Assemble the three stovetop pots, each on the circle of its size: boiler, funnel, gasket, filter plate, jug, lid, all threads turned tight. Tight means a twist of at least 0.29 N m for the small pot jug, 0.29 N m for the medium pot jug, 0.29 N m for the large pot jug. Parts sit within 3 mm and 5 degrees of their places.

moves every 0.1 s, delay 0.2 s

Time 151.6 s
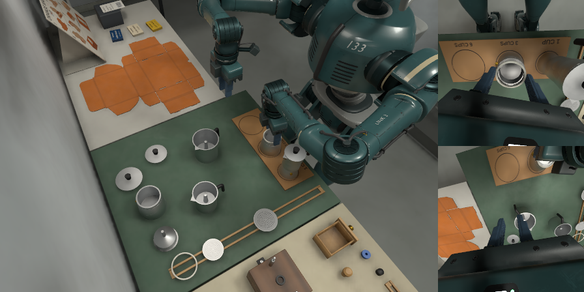C555 R505667416500600500549500413026e492630488 L547704401511599503524500403063e567632331

L501502500498500506500
L501503500498500507500
L501503500499500507500
hold
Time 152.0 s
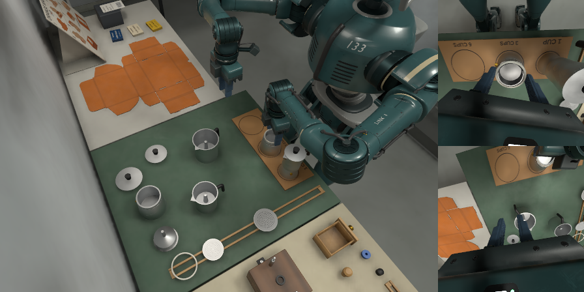C555 R505667416500600500549500413026e492630488 L548704401504600501524500403063e567631331

hold
L500501500500500500500
hold
hold
hold
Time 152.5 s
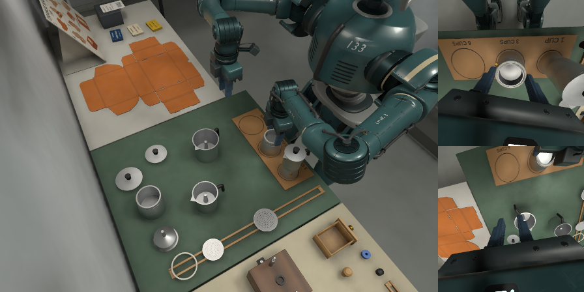C555 R505667416500600500549500413026e492630488 L548705401500600500524500403063e567631330

L499500500500500500512
hold
hold
L500499500
L500498500
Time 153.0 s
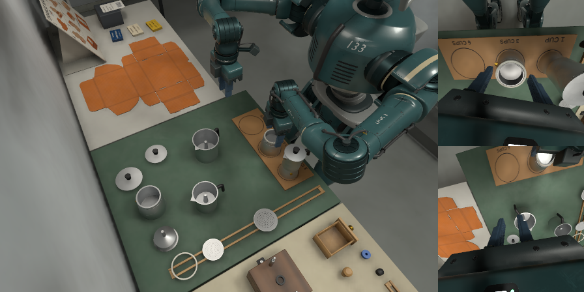C555 R505667416500600500549500413026e492630488 L548705401500600500524500403075e567631331

L500493500
L499486498
L494484490500499500500
L488485479500497501503
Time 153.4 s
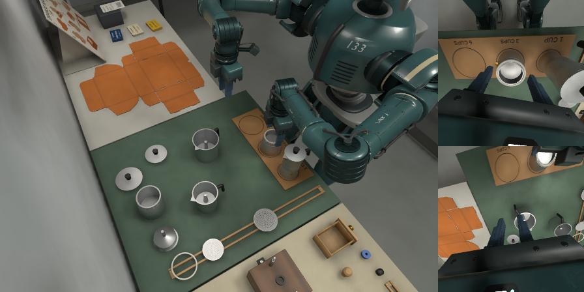C555 R505667416500600500549500413026e492630488 L547701401500600500524500403075e567629330

L478488462499492501500
L470491449499487502500
L467495443499485503500e528494477
L468498443499486503500e523496483
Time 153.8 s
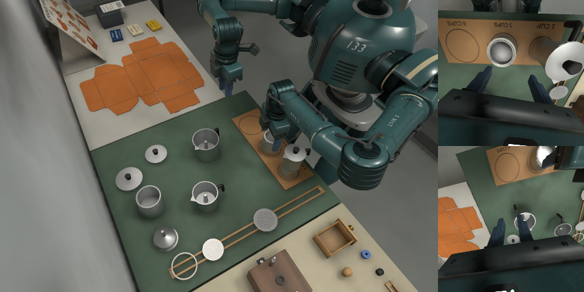C555 R505667416500600500549500413026e492630488 L539696385498600499535500406078e576626322

L467499442498486502500e517498488
L467500442498486502500e512500492
L468502443498486503500e508502495
L468503443498485503500
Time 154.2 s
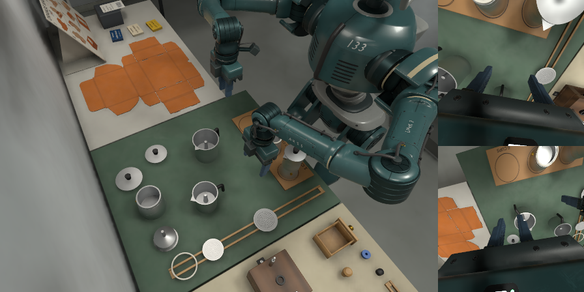C555 R505667416500600500549500413026e492629488 L524695360495600497554500416078e584625316

L467504442497485503500
L467506442497486502500
L468510444498486502500
L468515445497486502500e483509511
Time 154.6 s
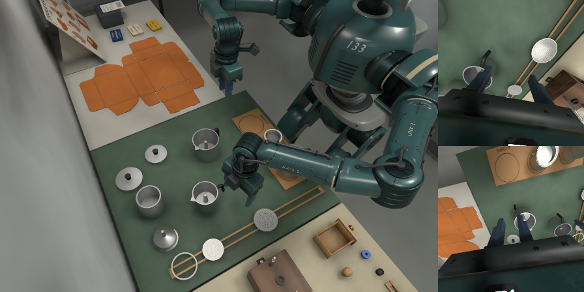C555 R505667416500600500549500413026e492630488 L510697335493600493571500430078e584628315

L470524448497486502500
L473531454497487502500
L482534470498492502500
L491530486
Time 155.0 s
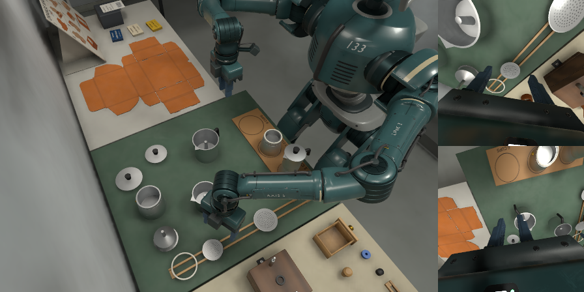C555 R505667416500600500549500413026e492630488 L498707313493599489584500446078e575635322

L496517496
L498506500
hold
hold
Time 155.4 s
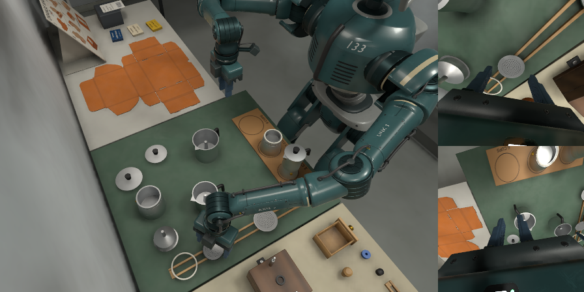C555 R505667416500600500549500413026e492630488 L496715309492599488586500448078e572641326

L500509500
L501517501
L501517501
L500512500
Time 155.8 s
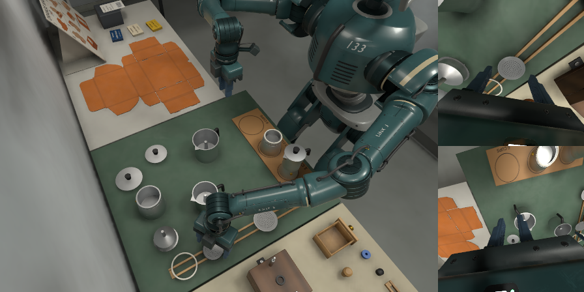C555 R505667416500600500549500413026e492630488 L496718309492599488586500448078e571643327

L500507500
hold
hold
L500500500500500500481
